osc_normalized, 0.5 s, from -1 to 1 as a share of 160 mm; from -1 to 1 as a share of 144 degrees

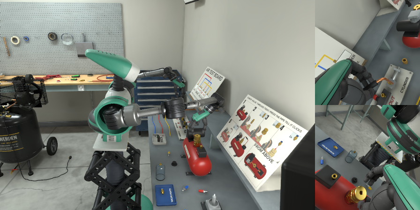R 486 -89 234, -1 0 -100, -100 -8 1, 44, tips 15 17 124, 24 76 126, 6 76 125, -10 40 66, -22 39 60. L 443 351 302, 1 0 -100, -87 50 -1, 8, tips 16 -35 123, 25 -58 125, 5 -58 125, -10 -43 56, -22 -42 51. Base. Camera 184 -1119 818, 6 93 -37, 100 -6 0

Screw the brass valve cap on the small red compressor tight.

[-0.001, 0.001, 0.288, 0.000, 0.000, 0.000, 0.07, 0.000, 0.000, 0.000, 0.000, 0.000, 0.000, 0.000, 0.000, 0.000, 0.000, 0.000, 0.000, 0.000, 0.000, 0.000, -0.004, 0.001, 0.290, 0.000, 0.000, 0.000, 1.00, 0.000, 0.000, 0.000, 0.000, 0.000, 0.000, 0.000, 0.000, 0.000, 0.000, 0.000, 0.000, 0.000, 0.000, 0.000, -0.002, -0.001, 0.000]
